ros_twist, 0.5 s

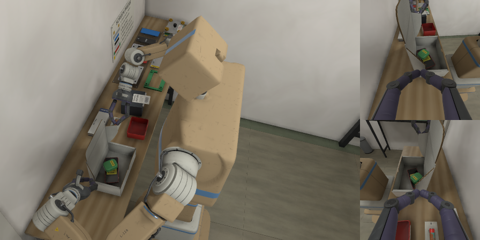R 350 -147 167, 1 77 -64, 100 -1 0, 0, tips 0 -7 145, 0 7 146. L 352 159 167, 0 -76 -65, -100 0 0, 0, tips 0 8 146, 0 -6 145. Base. Camera 18 675 1242, 4 -65 -76, -97 -21 13

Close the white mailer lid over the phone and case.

right_twist: {linear: {x: 0.042, y: -0.001, z: 0.005}, angular: {x: -0.06, y: 0.00, z: 0.00}}
right_gripper: {position: 0.025}
right_thumb: {thumb_x: 0.000, thumb_y: -0.017, thumb_z: 0.003}
right_index: {index_x: 0.000, index_y: 0.018, index_z: 0.002}
left_twist: {linear: {x: 0.042, y: 0.003, z: 0.005}, angular: {x: 0.05, y: 0.01, z: 0.00}}
left_gripper: {position: 0.024}
left_thumb: {thumb_x: 0.000, thumb_y: 0.016, thumb_z: 0.002}
left_index: {index_x: 0.000, index_y: -0.022, index_z: 0.003}
cmd_vel: {linear: {x: 0.000, y: 0.000}, angular: {z: 0.000}}
